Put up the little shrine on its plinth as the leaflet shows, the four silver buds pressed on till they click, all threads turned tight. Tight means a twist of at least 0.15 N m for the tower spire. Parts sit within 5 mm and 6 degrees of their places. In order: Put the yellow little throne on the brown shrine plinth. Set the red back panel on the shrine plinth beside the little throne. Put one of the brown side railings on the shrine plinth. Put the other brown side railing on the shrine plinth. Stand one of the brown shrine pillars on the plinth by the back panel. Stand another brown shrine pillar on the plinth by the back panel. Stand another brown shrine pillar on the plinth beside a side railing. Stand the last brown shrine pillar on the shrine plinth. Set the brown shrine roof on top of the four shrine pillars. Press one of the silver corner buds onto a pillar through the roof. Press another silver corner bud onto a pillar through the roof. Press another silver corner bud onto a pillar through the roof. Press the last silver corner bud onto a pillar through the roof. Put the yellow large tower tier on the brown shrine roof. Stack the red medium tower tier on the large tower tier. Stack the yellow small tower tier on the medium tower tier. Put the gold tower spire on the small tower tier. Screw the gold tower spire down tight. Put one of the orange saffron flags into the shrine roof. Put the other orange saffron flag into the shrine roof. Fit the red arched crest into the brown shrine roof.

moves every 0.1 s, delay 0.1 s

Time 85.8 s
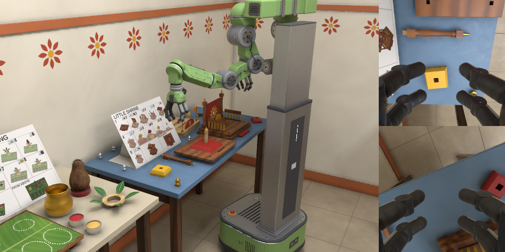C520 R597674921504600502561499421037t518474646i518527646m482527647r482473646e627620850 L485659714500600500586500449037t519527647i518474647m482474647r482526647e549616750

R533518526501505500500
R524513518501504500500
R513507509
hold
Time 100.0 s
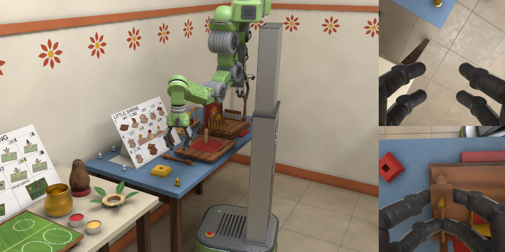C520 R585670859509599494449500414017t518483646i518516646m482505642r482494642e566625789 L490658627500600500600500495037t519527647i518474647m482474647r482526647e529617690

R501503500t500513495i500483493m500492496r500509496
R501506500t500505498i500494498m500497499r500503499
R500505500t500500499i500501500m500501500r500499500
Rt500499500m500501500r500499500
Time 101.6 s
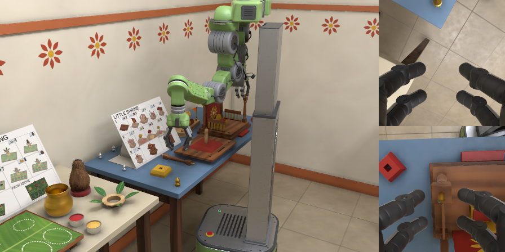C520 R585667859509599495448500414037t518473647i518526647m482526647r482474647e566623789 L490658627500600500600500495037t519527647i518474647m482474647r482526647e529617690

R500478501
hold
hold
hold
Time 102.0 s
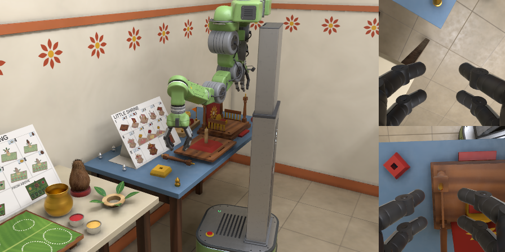C520 R585657859509599495448500414036t518473647i518526647m482526647r482474647e566617790 L490659627500600500600500495037t519527647i518474647m482474647r482526647e529617690

hold
hold
R500501501
hold
hold
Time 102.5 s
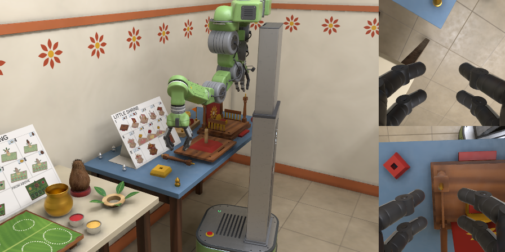C520 R585657859509599494448500414036t518473647i518526647m482526647r482474647e566617790 L490659627500600500600500495037t519527647i518474647m482474647r482526647e529617690

hold
R492497508501500500500t500503499i500496499m500496499r500503499
R481494516502499500500t500507498i500491497m500491497r500509498
R468495525502499500500t500501500i500499500m500499500r500501500
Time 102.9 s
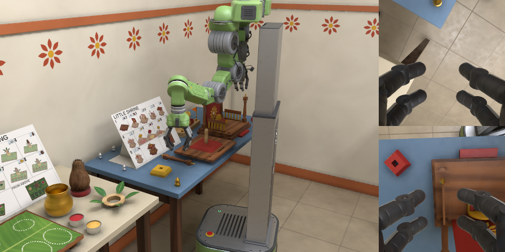C520 R582656861510599495449501414033t518475646i518524647m482525646r482475646e567617791 L490659627500600500600500495037t519527647i518474647m482474647r482526647e529617690

R458496531502500500500
R450498532502500501500
R446500530502500501500
R444501526503500501500i500501500e492500529
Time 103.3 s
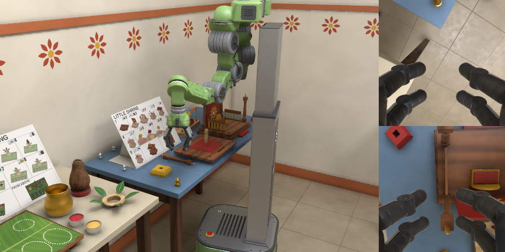C520 R563655874510599498449503414032t518475647i518524647m482524647r482476646e568617802 L490659627500600500600500495037t519527647i518474647m482474647r482526647e529617690

R442502521i500501500e489497526
R440504514503500502500e486498522
R439506506e484500517
R439507496503500501500e484501511
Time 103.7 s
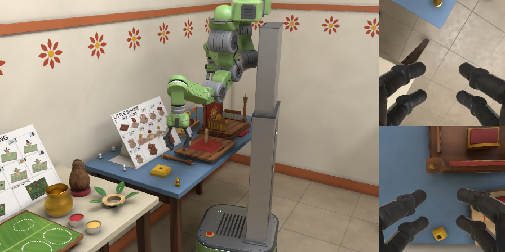C520 R537657881510599500449506414033t518475647i518525647m482525647r482475646e563616814 L490659627500600500600500495037t519527647i518474647m482474647r482526647e529617690

R441508487503500501500
R446509476502500502500
R450510466502500502500
R457511458502500502500
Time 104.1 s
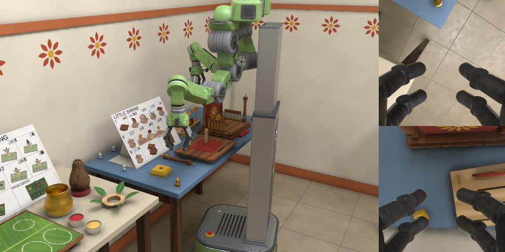C520 R512661874510599504449508414034t518475647i518525647m482525647r482475646e556618817 L490658627500600500600500495037t519527647i518474647m482474647r482526647e529617690

R463511452502500501500e499508485
R470511447e502504484
R475511444501500501500
R479511442
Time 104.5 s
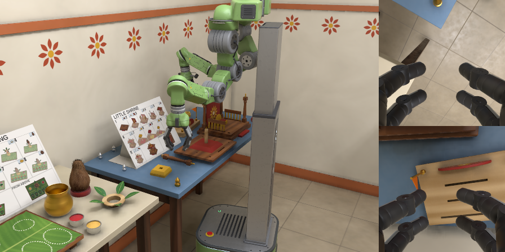C520 R496666852510599507449511415034t518475647i518525647m482525647r482475646e554621811 L490659627500600500600500495037t519527647i518474647m482474647r482526647e529617690

R483511441500500501500
R487510441500500501500
R489510440500500501500
R491510439e502506491
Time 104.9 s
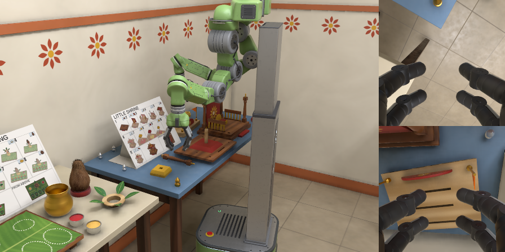C520 R489670826510599509449513415034t518475647i518525647m482525647r482475646e556625805 L490659627500600500600500495037t519527647i518474647m482474647r482526647e529617690

R494510439500500501500e501502491
R496511438e499503491
R498511439500500500500
R499511439
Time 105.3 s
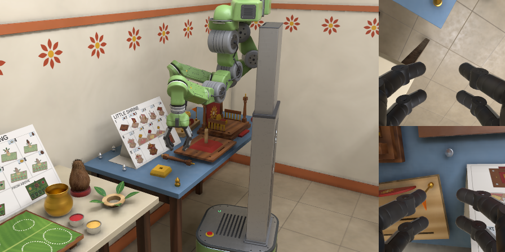C520 R486675799509599511449514415034t518475647i518525647m482525647r482475646e556627801 L490659627500600500600500495037t519527647i518474647m482474647r482526647e529617690

R500510439
R502511439499500501500
R504511439500500501500
R505512439
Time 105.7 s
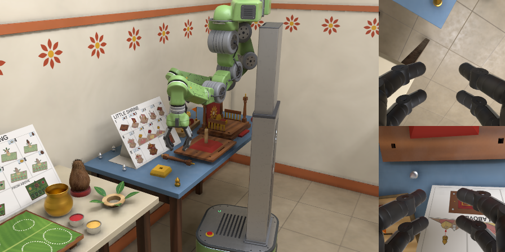C520 R486680772509599513450516415034t518475647i518525647m482525647r482475646e551630795 L490659627500600500600500495037t519527647i518474647m482474647r482526647e529617690

R505513439499500500500
R506514440500500500500
R508515441
R509517441
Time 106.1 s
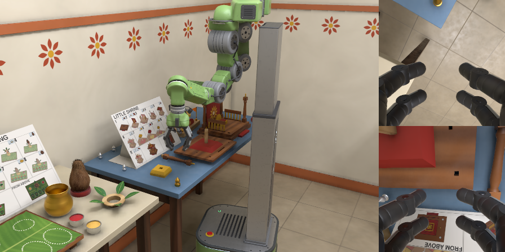C520 R488686746509598515450518415034t518475647i518525647m482525647r482475646e544632785 L490659627500600500600500495037t519527647i518474647m482474647r482526647e529617690

R510519443499500501500
R511524446
R511528453499500500500
R509529468
